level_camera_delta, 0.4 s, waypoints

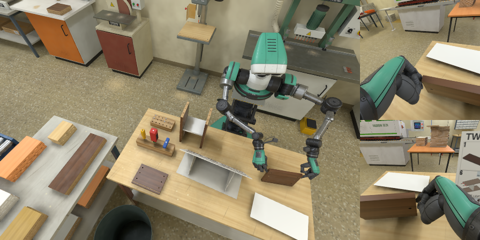R 577 1093 439, 49 75 -45, -51 -18 -84, 0, tips 21 44 80, 17 49 125, 6 44 74, -10 40 66, -22 39 60. L 790 1090 400, -39 88 -27, -42 9 90, 0, tips 21 -44 81, 17 -48 124, 6 -43 74, -10 -40 66, -22 -39 60. Base. Camera 1209, 2 80 60, 100 -3 0

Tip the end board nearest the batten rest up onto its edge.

R504502478501499499500t500500500i500496498m500500500r500500500l500500500 L488503479500501500500t500500500i501509496m500500500r500500500l500500500 B500500500
